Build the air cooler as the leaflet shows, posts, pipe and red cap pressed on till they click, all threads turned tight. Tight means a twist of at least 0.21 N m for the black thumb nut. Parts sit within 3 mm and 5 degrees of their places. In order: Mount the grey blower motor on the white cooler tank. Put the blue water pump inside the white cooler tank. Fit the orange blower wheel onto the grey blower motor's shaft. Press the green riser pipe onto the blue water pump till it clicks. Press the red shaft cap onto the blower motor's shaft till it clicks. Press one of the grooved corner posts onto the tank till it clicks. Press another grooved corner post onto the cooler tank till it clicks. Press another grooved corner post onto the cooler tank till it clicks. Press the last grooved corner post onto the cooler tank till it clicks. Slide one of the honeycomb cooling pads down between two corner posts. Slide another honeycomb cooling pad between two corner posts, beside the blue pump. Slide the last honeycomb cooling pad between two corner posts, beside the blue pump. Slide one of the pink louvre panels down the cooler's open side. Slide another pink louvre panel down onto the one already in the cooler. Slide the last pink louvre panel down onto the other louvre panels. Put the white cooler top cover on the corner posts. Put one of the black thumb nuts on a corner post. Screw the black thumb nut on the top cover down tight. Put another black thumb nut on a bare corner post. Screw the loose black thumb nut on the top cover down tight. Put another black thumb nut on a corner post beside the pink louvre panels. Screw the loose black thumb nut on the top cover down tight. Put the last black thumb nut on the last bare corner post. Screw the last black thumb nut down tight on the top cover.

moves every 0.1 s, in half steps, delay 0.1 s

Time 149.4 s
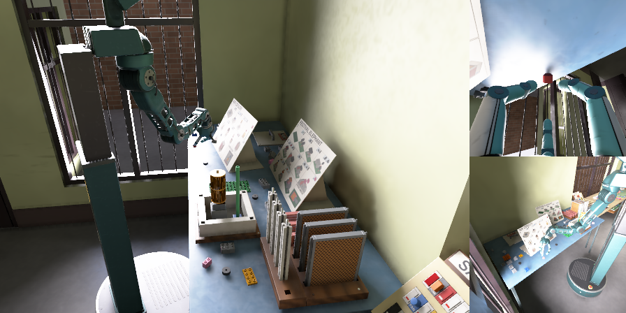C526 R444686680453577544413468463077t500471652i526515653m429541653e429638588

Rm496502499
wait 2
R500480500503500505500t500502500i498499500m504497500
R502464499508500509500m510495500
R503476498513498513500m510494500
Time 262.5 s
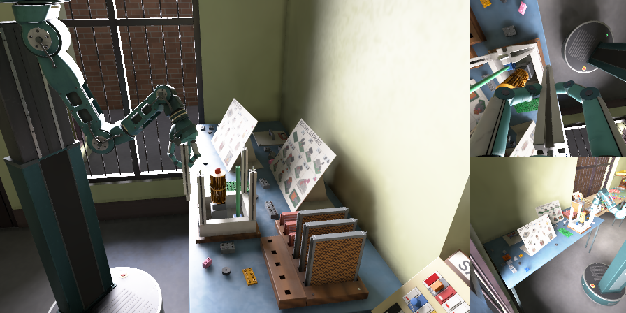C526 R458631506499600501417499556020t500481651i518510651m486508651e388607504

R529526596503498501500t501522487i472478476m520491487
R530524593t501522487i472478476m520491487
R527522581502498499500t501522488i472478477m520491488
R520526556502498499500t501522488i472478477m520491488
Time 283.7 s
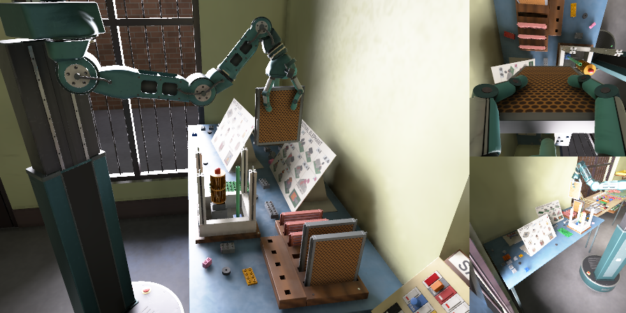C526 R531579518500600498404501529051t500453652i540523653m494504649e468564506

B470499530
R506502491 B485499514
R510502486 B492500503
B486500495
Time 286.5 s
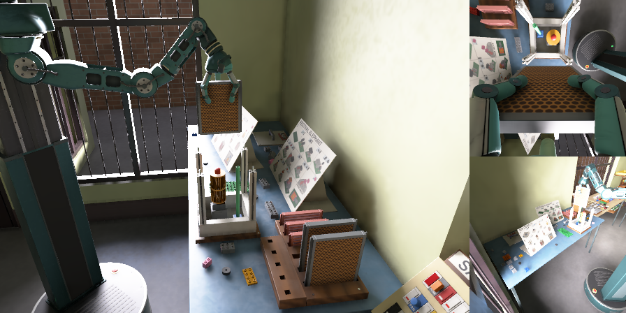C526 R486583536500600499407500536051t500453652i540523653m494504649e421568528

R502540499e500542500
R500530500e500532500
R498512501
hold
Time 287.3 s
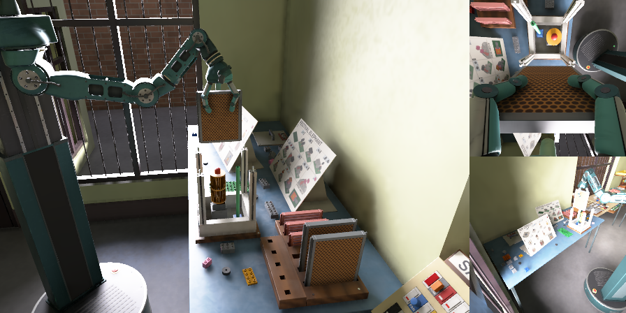C526 R486590535500600499407500536051t500453652i540523653m494504649e421574528

R504544492500502500500
R503536493
R501512497
hold
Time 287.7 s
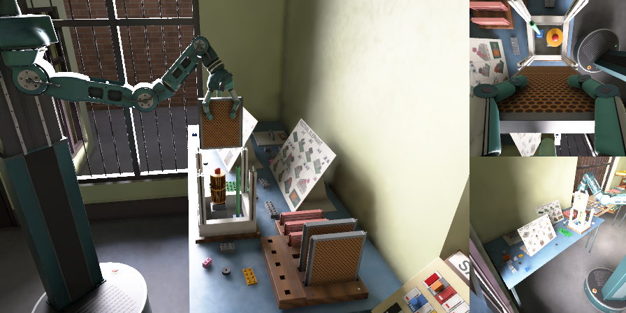C526 R487596534500600499407500537051t500453652i540523653m494504649e420578527

hold
hold
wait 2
R497500499501500497500
R494502499498500494500
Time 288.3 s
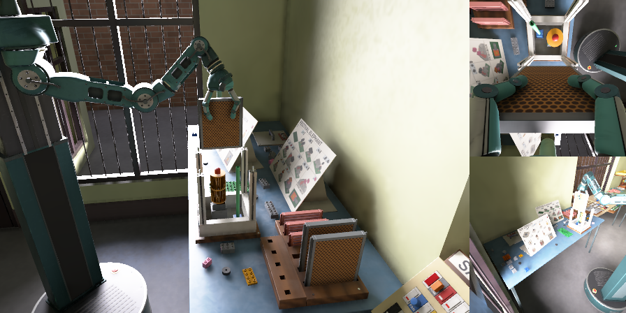C526 R487596534500600499407501537051t500453652i540523653m494504649e420579527

R493504500498500494500
R496504501499500496500
R497506499
R499508498
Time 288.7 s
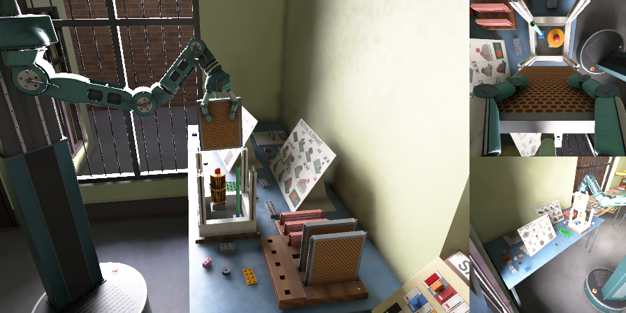C526 R486597534504600498407504537051t500453652i540523653m494504649e419583528

R497508499
R496506501
R497506499
R503506501499500503500
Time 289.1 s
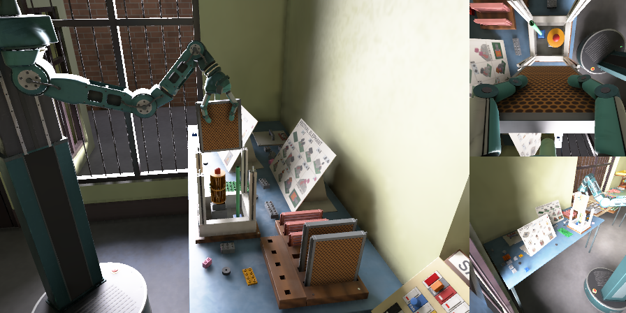C526 R485599534504600498407504537051t500453652i540523653m494504649e418584528

R507508500499500506500
R510506501500500507500
hold
R503500501
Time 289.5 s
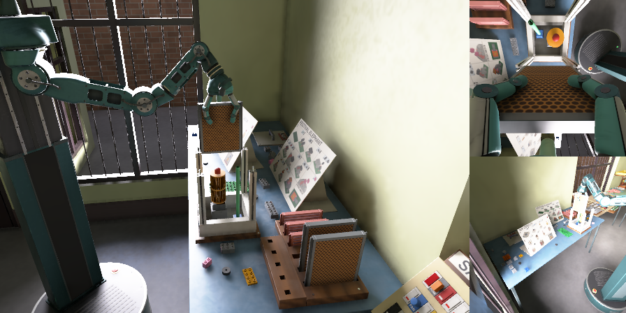C526 R487600534500600498407500537051t500453652i540523653m494504649e419581527

hold
hold
hold
hold
R499526498
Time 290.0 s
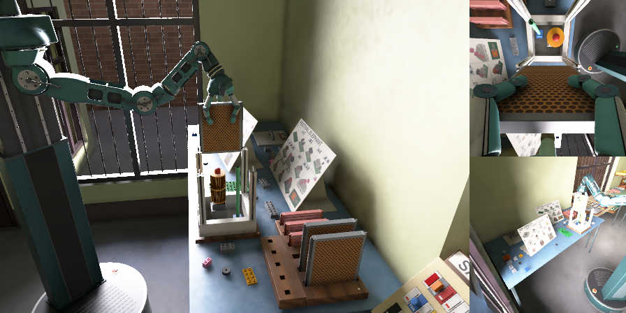C526 R487600535500600498407501537051t500453652i540523653m494504649e419581528

R499554498
R500584500
R500598500
R500610500
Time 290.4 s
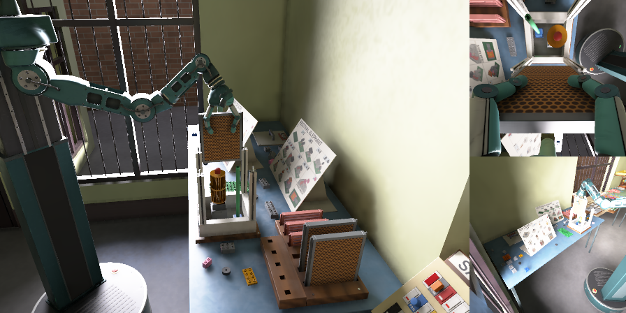C526 R487616534500600498407500537051t500453652i541523653m494504649e416591526

R500610500
R500602500
R497590499
R500572500
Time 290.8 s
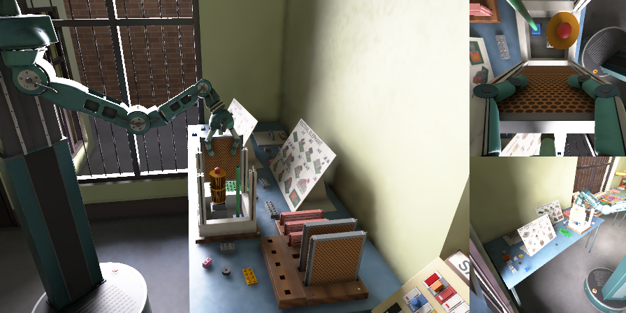C526 R487637534500600498407500537051t500453652i541523653m494504649e411601525

R500554500
R500538500
R497530499
R500522500
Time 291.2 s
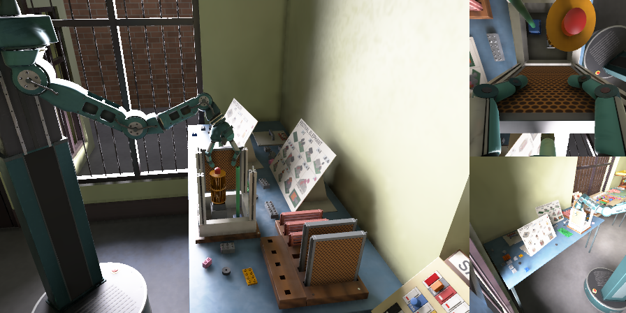C526 R487646534500600498407500537051t500453652i541523653m494504649e409604524

R500516500
R500508500
hold
hold
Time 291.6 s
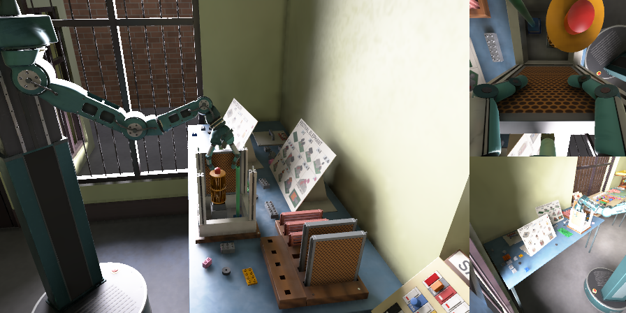C526 R487648534500600498407501537051t500453652i541523653m494504649e408604524

hold
Rm494503500
hold
Rm494503500
Rm494503499
Rm494503499
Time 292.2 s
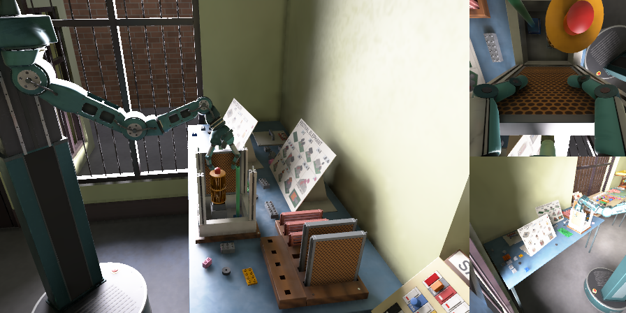C526 R487649534500600498407501537054t500453652i540523653m488507649e408604524

Rm493504500
Rm491505502
hold
hold
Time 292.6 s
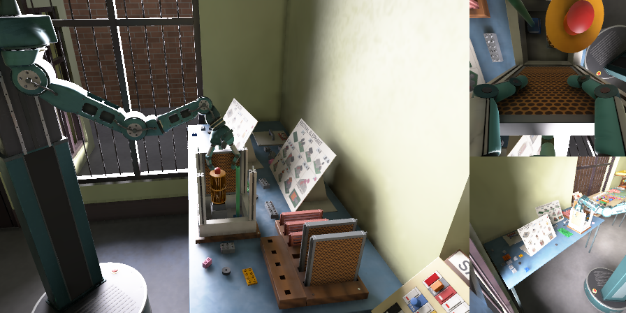C526 R487649534500600498407501537061t500453652i540523653m480512649e408604524

R501498497
R499494496
R501486497m499501500
R501476497m499501501
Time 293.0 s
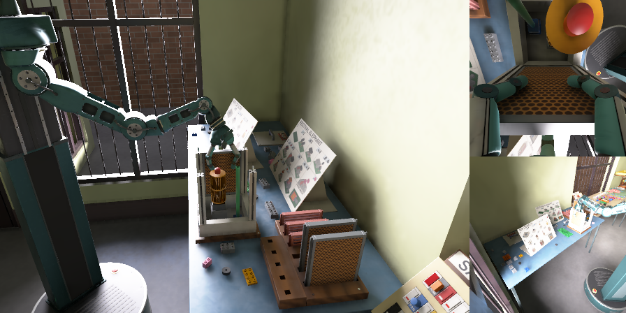C526 R487648534500600498407501537062t500454652i540523653m477513650e408604524

R502462499m499501502
R500450500
R500436500
R500426500m501500501
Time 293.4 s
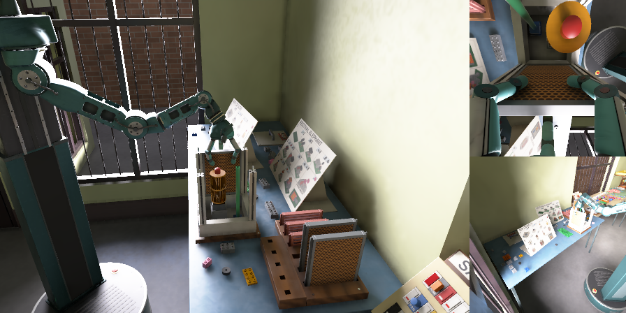C526 R487639534500600498407501537063t500454652i540523653m476514651e410601525

R500422500
R500430500498500501500
R500456500
hold
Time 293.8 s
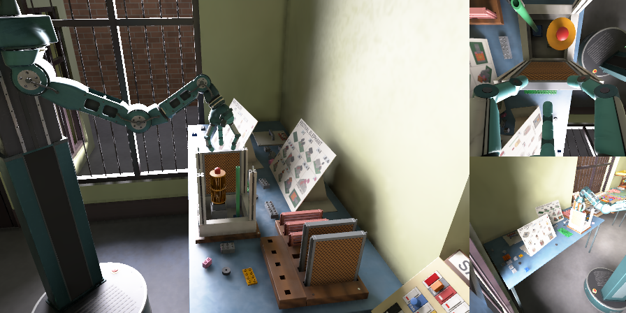C526 R487625534500600498407501537063t500454652i540523653m476514652e414595526

hold
hold
R500476500t500502500i499499500m485508500
R499456498t500499500i501500500m483510500
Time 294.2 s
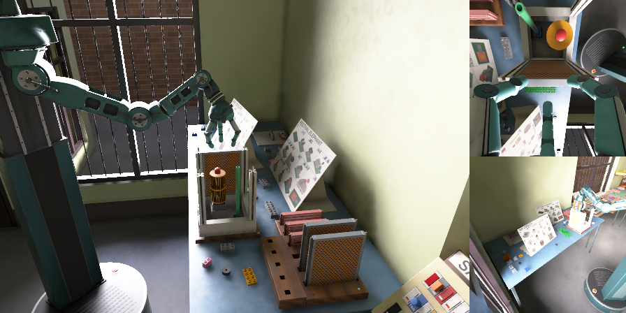C526 R487623534500600498407501537064t500454652i539523653m474515653e414595526

R500462500t500499500m486508500
R500486500t500499500
R500498500
hold
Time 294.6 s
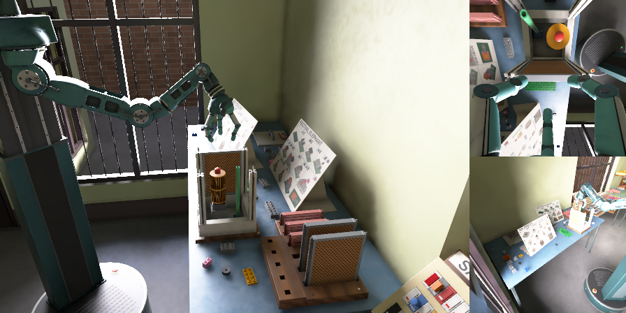C526 R487618534500600497407501537076t500454652i540523653m460523652e415592526

hold
B505500500
B514500499
B524500498
B534500497
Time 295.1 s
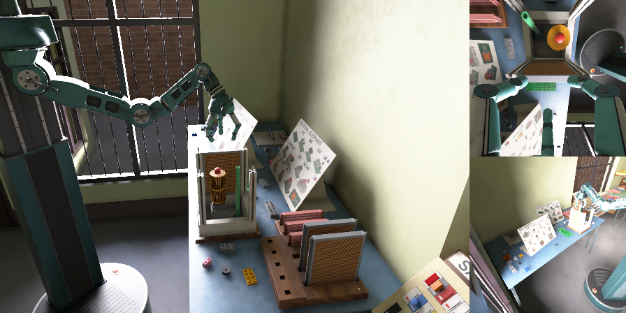C526 R489617532500600497407501537076t500454652i540523653m460523652e419592523

B543500496
B551500495
B558500494
B564500493
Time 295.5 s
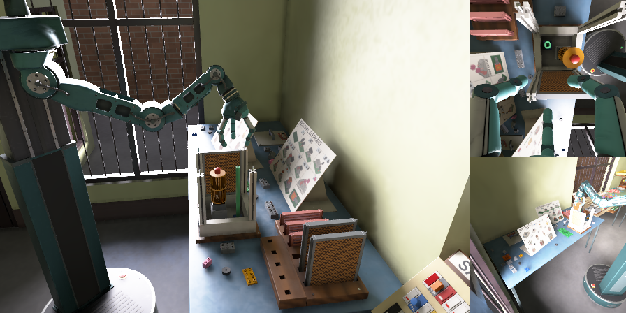C526 R505618518500600497408501539076t500454652i540523653m460523652e435592509

B568500493
B570499492
B572499492
B572499493
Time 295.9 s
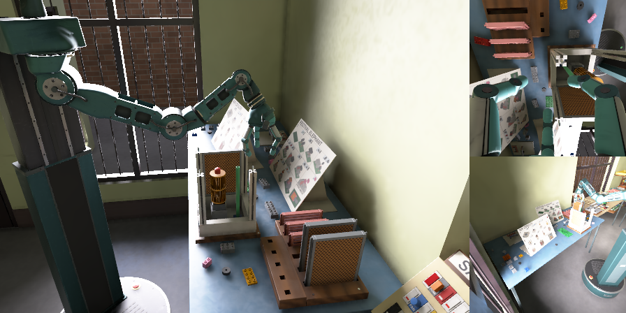C526 R528618497500600497409501541076t500454652i540523653m460523652e458592489

B571500494
B568500493
B563500493
B557500493
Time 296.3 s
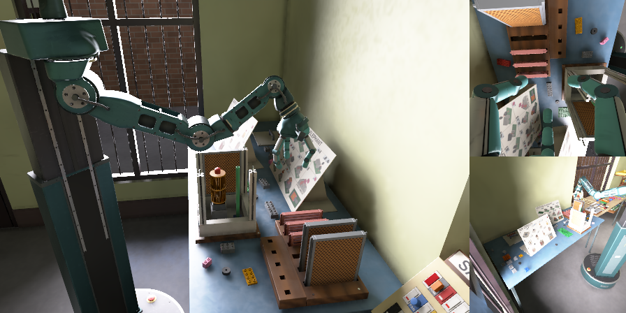C526 R550618475499600498409501542076t500454652i540523653m460523652e480592470

B550500494
B542500495
B533500496
B523500497
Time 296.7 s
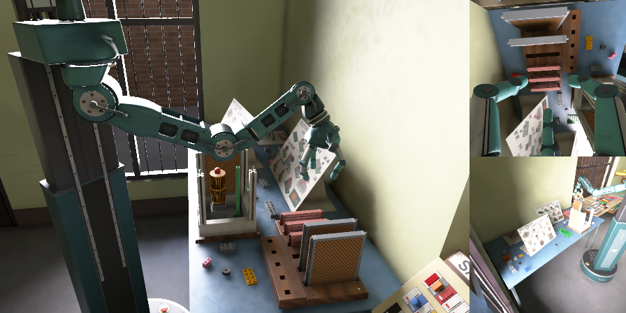C526 R566618460499600498410500544076t500454652i540523653m460523652e494592457

B513500499
hold
hold
hold
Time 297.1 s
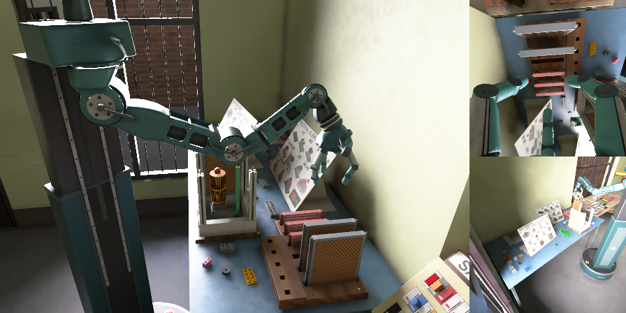C526 R569618456499600498410500544076t500454652i540523653m460523652e497592454

hold
hold
hold
hold
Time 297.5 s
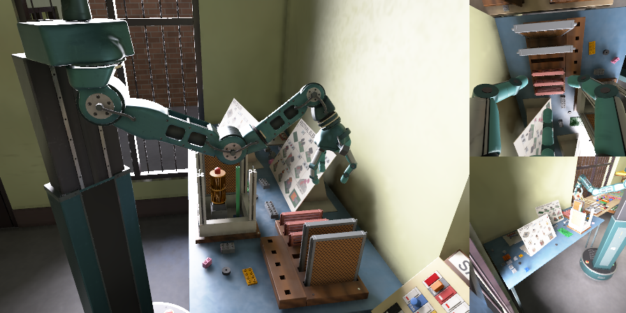C526 R569618457500600498410501544076t500454652i540523653m460523652e497592455

hold
R501526480500496500500
R507556457502494499500
R511580440504492499500
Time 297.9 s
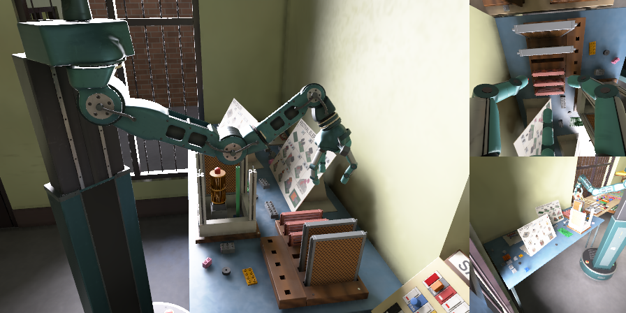C526 R569621454500600497410501543076t500454652i540523653m460523652e496595452

R510584438504492499500
R505578453503494501500
R501562473502496499500
R499534491
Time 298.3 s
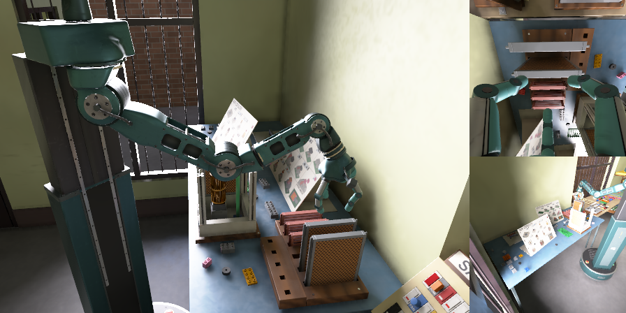C526 R571637444499600500408499538076t500454652i540523653m460523652e492602445

hold
R500500500
hold
hold
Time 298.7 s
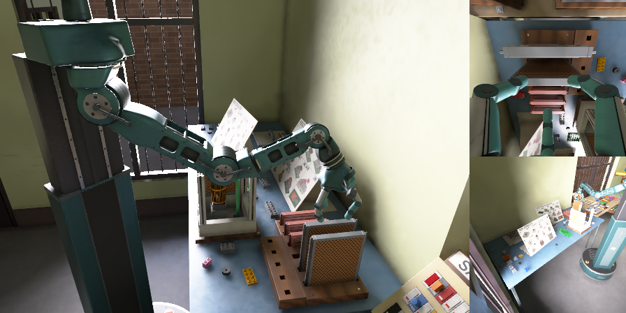C526 R571640443500600500407500538076t500454652i540523653m460523652e492603445

R500500500
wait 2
R502532496
R503564493
R501582494
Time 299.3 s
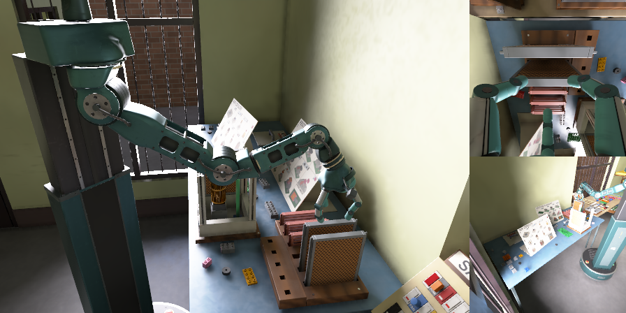C526 R571645443500600500407500538076t500454652i540523653m460523652e491604444

R502576499
R500564500
R500548500
R499536503
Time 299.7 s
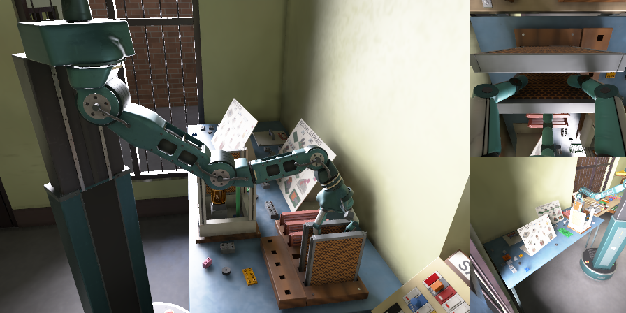C526 R571659442500600500407500538076t500454652i540523653m460523652e489606444

R499526506
R499514506500498500500
hold
hold
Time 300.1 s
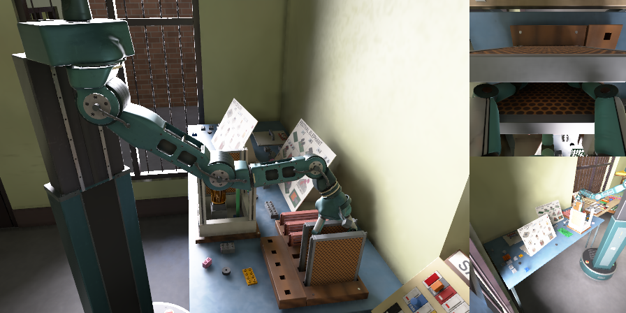C526 R571664443500600500407500537076t500454652i540523653m460523652e489607444

hold
Rm507496501
Rm506497502
Rm509495500
Rm510494499
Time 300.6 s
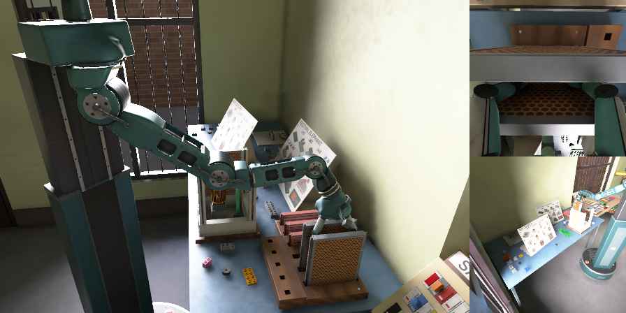C526 R571664443500600500407500537071t500454652i540523653m466520654e489607444

Rm510494499
Rm509495499
Rm509495499
Rm509495498
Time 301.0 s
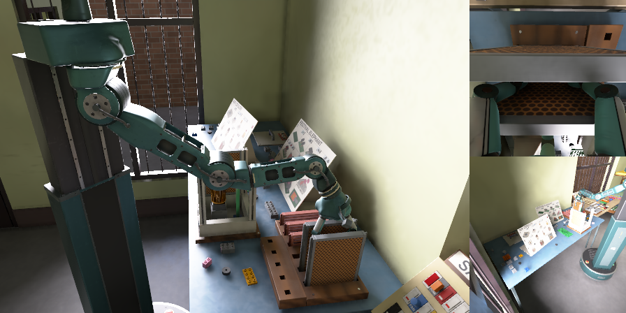C526 R571664443500600500407500537062t500454652i540523653m478513652e489607444

Rm509495498
Rm509495498
Rm509495497
Rm509495497
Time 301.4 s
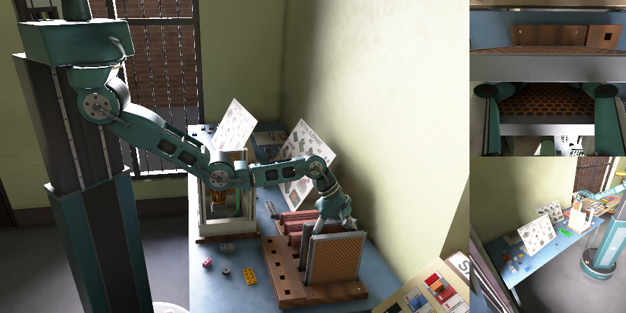C526 R571664443500600500407500537054t500454652i540523653m488507650e489607444

Rm509495497
Rm509495496
Rm509495496
Ri499500500
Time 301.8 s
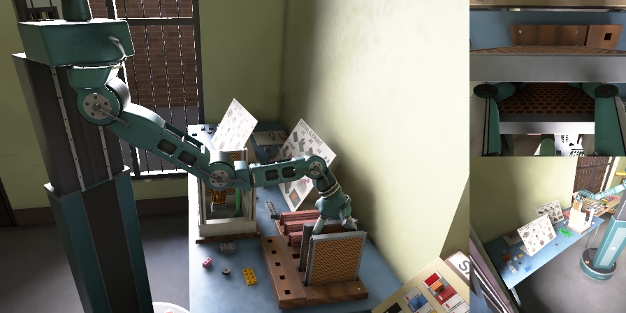C526 R571664443500600500407500537051t500453652i541523653m494504649e489607444

Rt500501500
hold
Ri498499500
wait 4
R500468500
R500432500
R502402499
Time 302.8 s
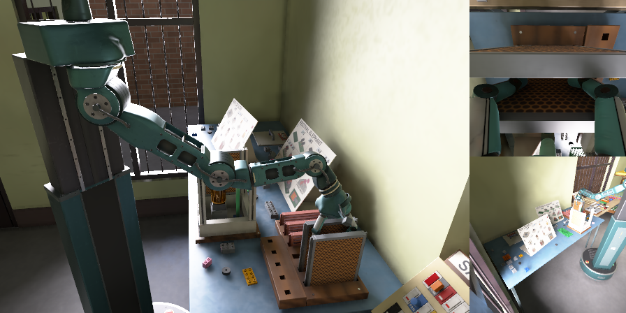C526 R571657443500600500407500537051t500453653i540523653m494504649e489606444

R500392500
R500386500
R500386500
R500388500
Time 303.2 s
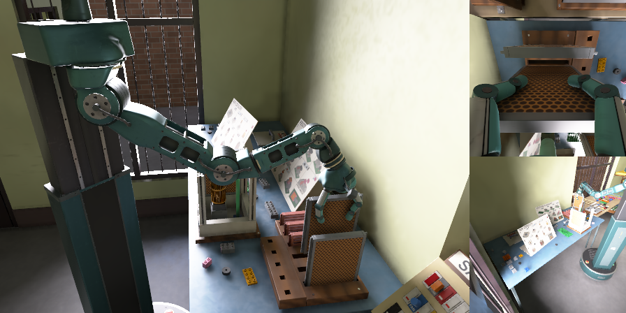C526 R571635443500600500407500537051t500453653i540523653m494504649e493601445

R500388500
R500388500
R500386500
R500386500
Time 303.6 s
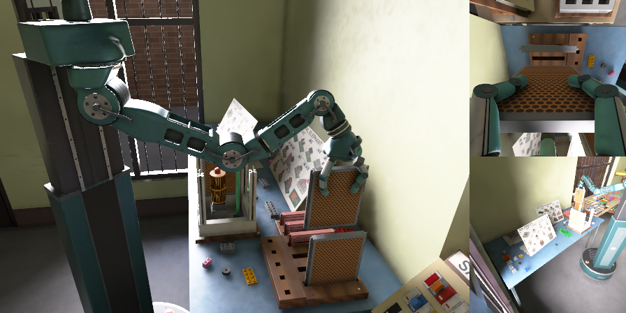C526 R571612443500600500407500537051t500453653i540523653m494504649e499589445

R499388498
R499392498
R500398500
R498414501
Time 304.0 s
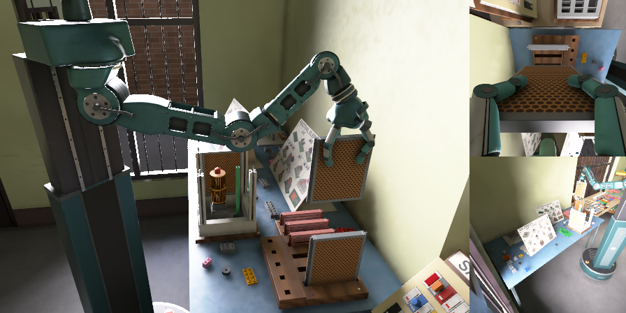C526 R571589443500600500407500537051t500453653i540523653m494504649e504574445

R498432501
R500462500
R500486500
hold
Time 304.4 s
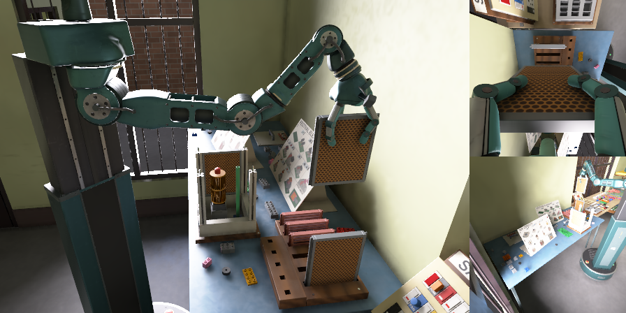C526 R571580443500600500407500537051t500453653i540523653m494504649e506566446

hold
B498500501
B490500505
B479500511
B468500517
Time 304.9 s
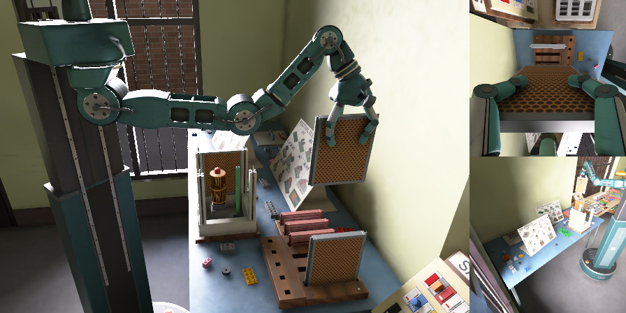C526 R570581445499600501407499536051t500453653i540523653m494504649e503567449

B458499522
B449499527
R494496506 B442498530
R497496502 B436498532
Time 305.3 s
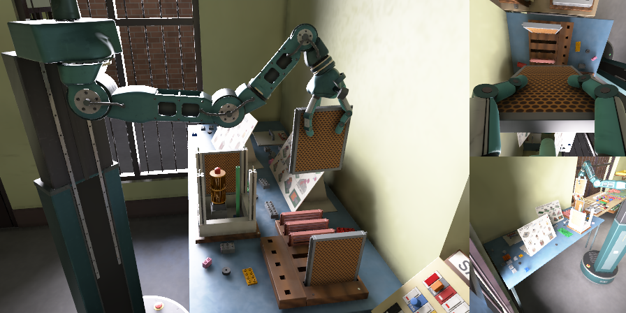C526 R556581468500600500405500530051t500453653i540523653m494504649e487567469

B432498534
B430498534
B429498536
B431498535
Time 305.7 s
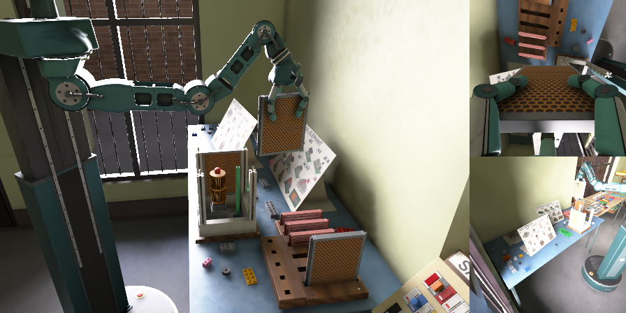C526 R531580500500600500402500521051t500453653i540523653m494504649e463566495

B434498533
B440498531
B446498527
B454499522
